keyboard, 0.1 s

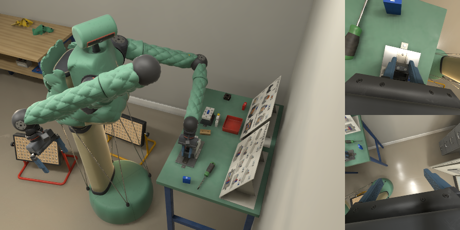R -509 1014 804, 37 90 -22, -39 -6 -92, 110. L 45 1476 1193, -12 95 -30, -93 0 37, 32. Base. Camera 1534, -2 69 72, 100 3 0

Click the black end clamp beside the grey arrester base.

L> d1 w1 x32
